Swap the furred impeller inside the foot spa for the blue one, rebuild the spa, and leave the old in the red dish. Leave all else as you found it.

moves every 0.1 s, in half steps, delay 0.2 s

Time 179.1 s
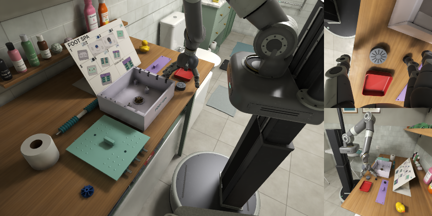C544 R539670485491600501403491524152t500408676i530621660m500591678r470619662e526512446

R500466500
R500452500t500510499m500490499
R498444499t500508499m500490499
R489444492500496500500t500507500m500489500
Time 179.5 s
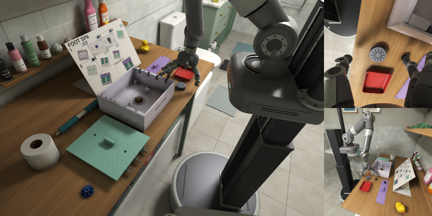C544 R539666485491600501403491524140t500417677i530624657m500580679r470624657e528508444

R476448485500492500500t500506500m500488500
R460452476500486497500t500507500m500488500
R448454467500482497500t500507500m500488500
R437462461500480497500t500508500m500488500
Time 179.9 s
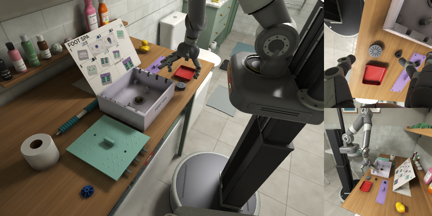C544 R535652483491600501402491520117t500426676i530624657m500566678r470624657e533497431

R432468458500478497500t500508499m500488500e495490432
R429474455500476497500t500508499m500488498e493496435
R427480454500476497500t500509500m500488493e493498445
R427484457501476498500t500509500m500488488e493502452
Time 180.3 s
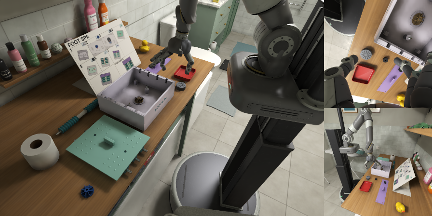C544 R523645475492600500400492506098t500433676i530624657m500554678r470624657e533494420

R426488456500474500500t500510500m500487484e492504457
R427492454498474499500t500510500m500489488
R427494454500476497500t500510498m500490493
R426498456501476498500t500512491m500490498
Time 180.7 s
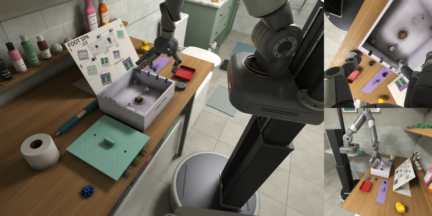C544 R506641465494600499401494487072t500443676i530624657m500537667r470624657e532494408

R427502454500476500500t500512487m500488500
R432510458500476500500t500512484m500495500
R438516462500480500500t500511488m500495500
R454520471500486500500t500509494m500497500e479526482
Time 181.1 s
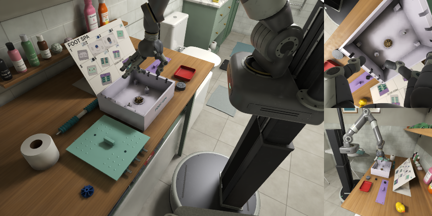C544 R490640455496600498405496468045t500457669i530624657m500525660r470624657e528497401

R471524482500490500500t500507498
R489526492t500506500
R496524499t500505501
R502516501t500506501
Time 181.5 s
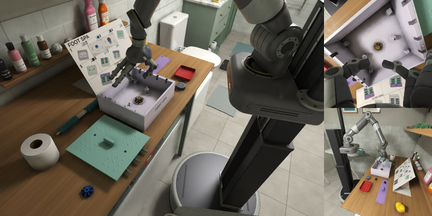C544 R480645448498600498410497457028t500469657i530624657m500520660r470624657e523503397

Rt500505500
Rt500505500
Rt500501499m500498499
R500504500t500503500m500499500
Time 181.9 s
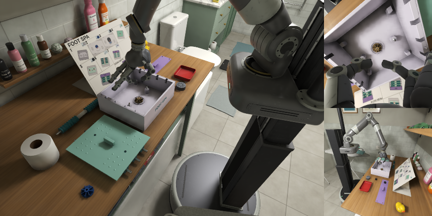C544 R479648448497600498410497457022t500474658i530624657m500519660r470624657e522505398

R500526500t500501499i500499501m500497499r500499501
R500552500t500503499i500494505m500495498r500494505
R499574502t500502500i500501500m500501500r500501500
R499582502e461552519
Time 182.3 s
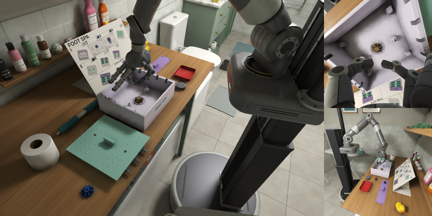C544 R479652448497600498410496457017t500477658i530624657m500518660r470624657e519508400

R500576500
R501564498
R500548500
R500532500
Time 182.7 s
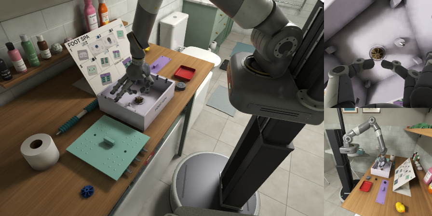C544 R479669448498600498410497457016t500479658i530624657m500519660r470624657e511519404

R500514500
hold
hold
R502500501
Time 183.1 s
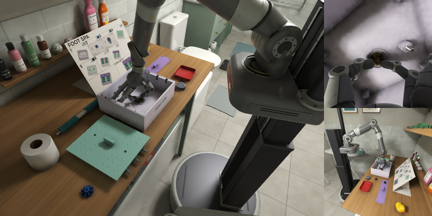C544 R479675448497600498410497457017t500479658i530625657m500519660r470625657e510522406

hold
Rt500505500m500496500
hold
Rm500496500
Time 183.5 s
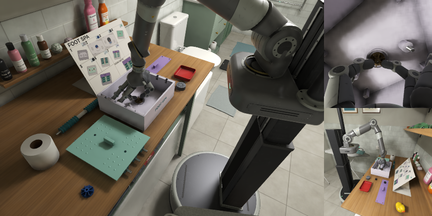C544 R479675448497600498410496457016t500480658i530625657m500518660r470625657e510522406

Rt500504500m500495500
Rt500503500
Rt500499499i500499501m500499499
Rt500501498i500495504m500496497r500496504
Rt500502497i500493506m500495496r500493506
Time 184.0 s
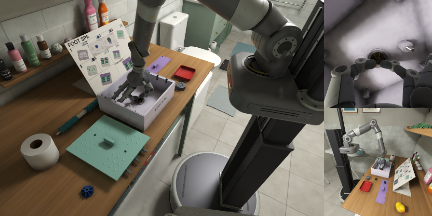C544 R479675448497600498410496457008t500483658i530625657m500515661r470625657e510522406

Ri500492506
Rt500504499i500492506m500495498r500492506
Ri500492506r500492506
Ri500492505r500492506
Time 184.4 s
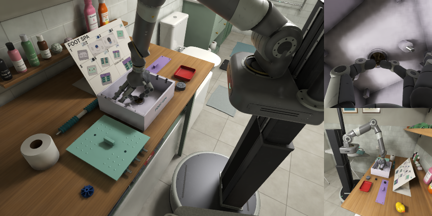C544 R479675448497600498410496457009t500483657i530619662m500514659r470619662e510522406

Ri500492505m500494497r500492505
R500494500t500503498i500492505r500492505
R500486500i500492505r500492505
R500472500i500492504r500492505
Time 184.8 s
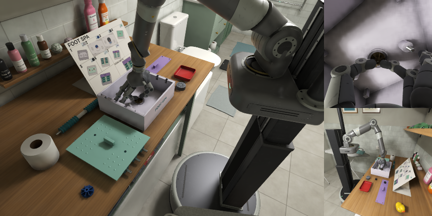C544 R479675448497600498410496457008t500483658i530608669m500515660r470609669e510521406

R500456500i500492504r500493504
R498430499i500493504
R500404500e540440462
R502400501
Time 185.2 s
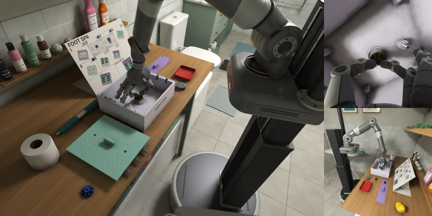C544 R479667448497600498410496457008t500483658i530599674m500515660r470600674e514514404

R503418502i500498501r500498501
R517442517
R537460542500500500500
R561478566
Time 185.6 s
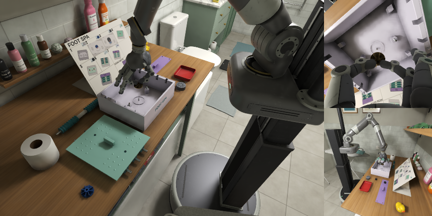C544 R480648449496600498410496457008t500483658i530595676m500515660r470599675e523503399

R578492584499502502500e518482560
R586502592e515488571
R586508592499502502500e514494579
R586514592499502502500e515500585
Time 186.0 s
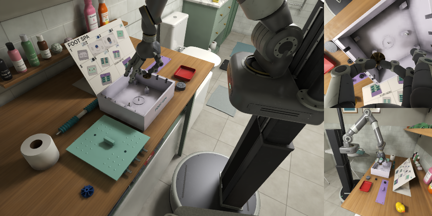C544 R492643462495600498410495457008t500483658i530595676m500515660r470598675e527498408

R586520592499502502500e515508588
R584524591499502502500e517514589
R584526591499502502500e518518590
R586530590500502503500e520524591
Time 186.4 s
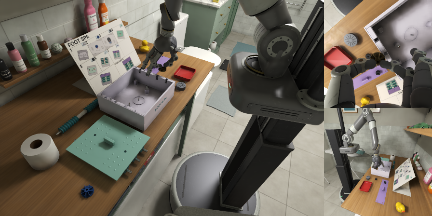C544 R511647482494600497409493458008t500483658i530595676m500515660r470598676e530498427

R584536588500502503500e523530594
R581544586499502502500e525540595
R576552583500502503500e526548593
R561554566500502503500
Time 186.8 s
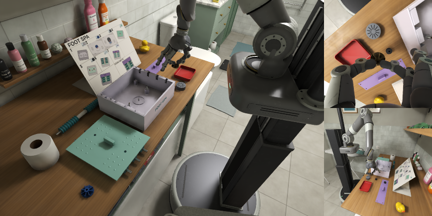C544 R530654503492600496409491459008t500483658i530595676m500515660r470598676e535504448

R539552541
R519538519
hold
hold
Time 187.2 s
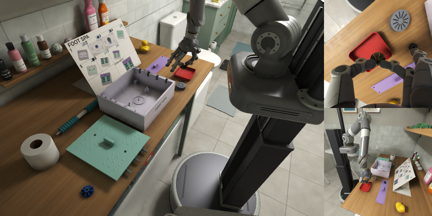C544 R544667517491599495409489461008t500483658i530595676m500514660r470598676e540516467

hold
R498500499
hold
R500502500
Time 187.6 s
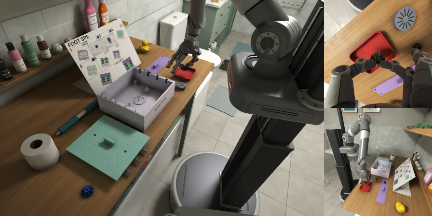C544 R544667518490599496409490460008t500483658i530595676m500514660r470598676e540516467

R500510503
R499520504500498500500
R499534504
R500540503
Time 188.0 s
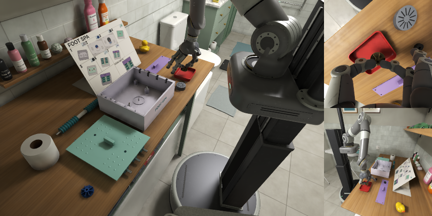C544 R544670518491599496409490460008t500483658i530595676m500514660r470598676e540518469

R500536500
R500524500
R501512498
hold
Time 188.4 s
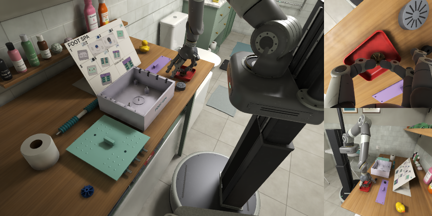C544 R544677518491599495409490460008t500483658i530595676m500514660r470598676e540523472

hold
hold
Rt500503499m500495498r500499500
Rt500501499m500498499
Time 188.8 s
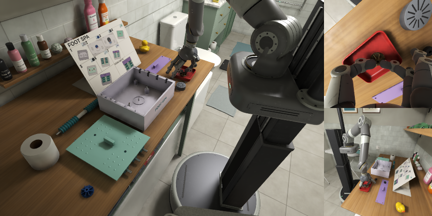C544 R544678518491599496409490460008t500483658i530595676m500515660r470598676e540523473

Rt500499500m500501500r500501500
Rt500497500m500502500r500501500
Rt500496500m500504500
Ri500510495m500504500r500508495
Ri500517491r500515491
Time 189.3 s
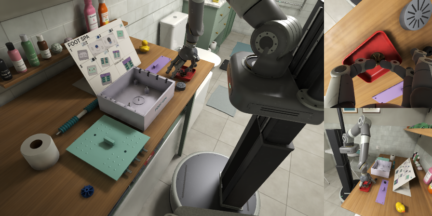C544 R544678518491599496409490460009t500482658i530595676m500515660r470598675e540523473

Ri500520488r500516490
Ri500516489r500516489
Ri500514490r500513490
Ri500510492r500510492
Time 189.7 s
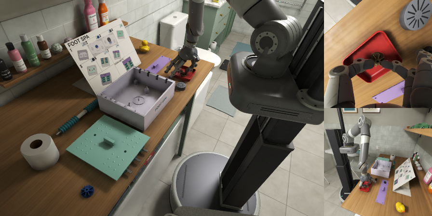C544 R544678518491599496409490460016t500479658i530609669m500519660r470610668e540523473

Rr500506495
Ri500503497r500503497
R500496500
R500472500i500501499r500501499e497482483
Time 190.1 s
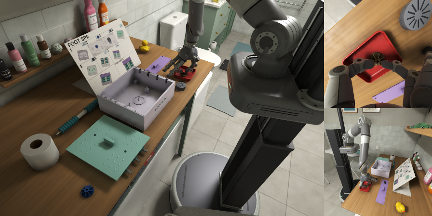C544 R544678518491599496409490460017t500479658i530623658m500519660r470623658e540523473

R498444493e496460468
R487426473e495442449
R475424452e491434434
R461432427e486436421
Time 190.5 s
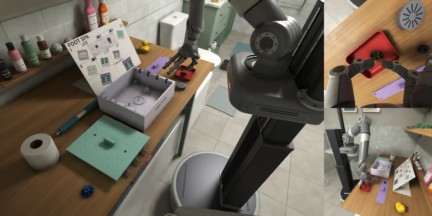C544 R543669517490599496409490460017t500479658i530624657m500519660r470624657e540515466

R451444407500502497500
R447458397
R445468393498502499500
R443476392498502499500e488466412
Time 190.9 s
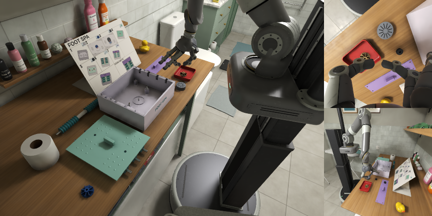C544 R534655500491600497409490460017t500479658i530624657m500519660r470624657e537501447

R443482392500502497500e484472409
R441486390501502498500e488478415
R441490390500502500500e491482417
R444494390498502499500
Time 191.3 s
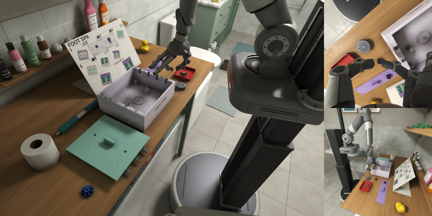C544 R523650479492600497408491462017t500479658i530624657m500519660r470624657e536496433

R442496389
R442498389498502499500
R442500389501502498500e493502411
R443500392e494510406
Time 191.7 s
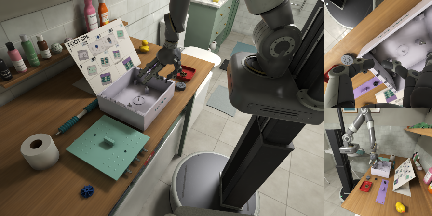C544 R509649451492600497407492464017t500479658i530624657m500519660r470624657e534492409

R441502390500502500500
R443504392
R443506392498502499500
R442508389e501526414
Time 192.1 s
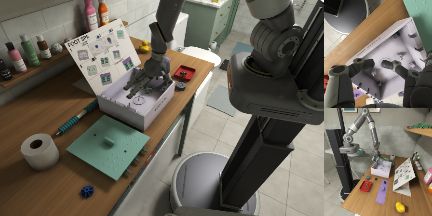C544 R497649429493600498406493465017t500479658i530624657m500519660r470624657e533494393

R441510390500502500500e504530414
R443510392500502500500e505534419
R443510392500502500500
R443512392500502500500
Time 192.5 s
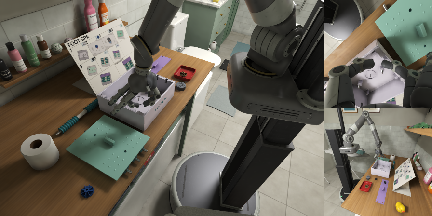C544 R483651401494600498406494467017t500479658i530624657m500519660r470624657e534502369

R443516392
R443518392500502500500e503552435
R443518392e503556438
R443518392499502502500e500558446
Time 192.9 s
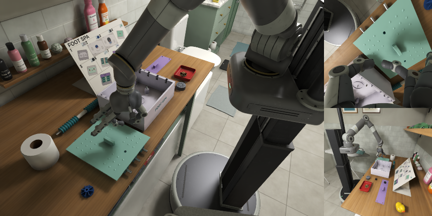C544 R472654380495600499405495468017t500479658i530624657m500519660r470624657e534509358

R442520393499502502500e497562453
R443526394498502499500e492570460
R445528393e489574465
R444532397499502502500
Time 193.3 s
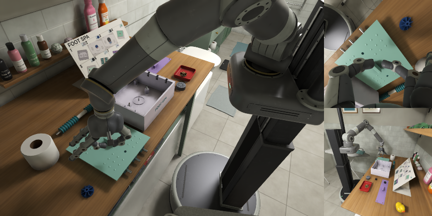C544 R459658356496600500405496470017t500479658i530624657m500519660r470624657e534523345

R450536406
R463540431
R476536458
R489520485
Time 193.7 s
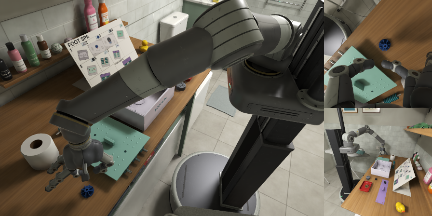C544 R446666331497600500404497472017t500479658i530624657m500519660r470624657e530545337

R497504498
hold
hold
R499500502500502500500
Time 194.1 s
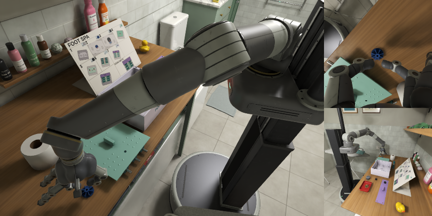C544 R444670327496600499404496472017t500479658i530624657m500519660r470624657e529548337

hold
R499512502
R499532502498500499500
R499544502
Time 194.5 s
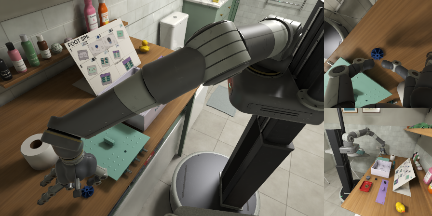C544 R444671327496600499404496473017t500479658i530624657m500519660r470624657e529549337

R499538502
R503524500
hold
hold
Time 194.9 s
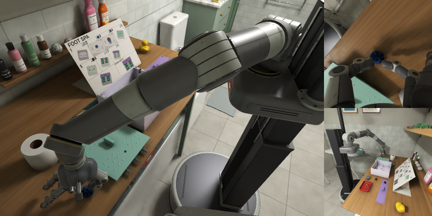C544 R444679327497600499404497473017t500479658i530624657m500519660r470624657e527554338

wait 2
R500500500t500505500m500495500
hold
Rm500495500
Rt500504500m500495500
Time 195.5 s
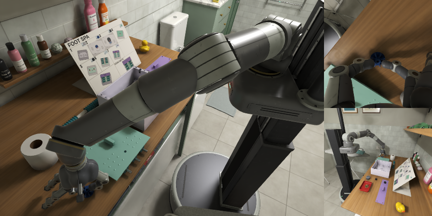C544 R444679327497600499404497473016t500479658i530624657m500518660r470624657e527554338

Rt500503500m500495500
Rt500499499m500498499
Rt500501498i500496504m500495497r500496504
Rt500502497i500493506m500494495r500493506
Ri500493506m500495496r500493506
